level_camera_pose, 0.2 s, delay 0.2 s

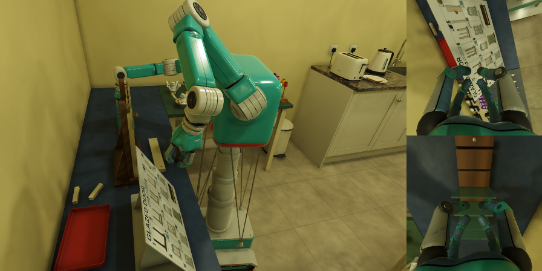R -422 683 1280, 1 100 -1, -88 2 47, 26, tips 0 -20 123, 20 0 123, 0 20 123, -20 0 123. L -45 445 549, -31 94 13, 76 16 63, 19, tips 0 16 123, 17 0 123, 0 -16 123, -17 0 123. Base. Camera 1585, 4 55 84, 100 -7 0
R394671570501600499412502547026t500500500i500500500m500500500r500500500 L489611387469594513576516563019t500500500i500500500m500500500r500500500 B500500500

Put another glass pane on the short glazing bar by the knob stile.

R395672569501600499412501547026t500501500r501500499 Li501500500m500499501
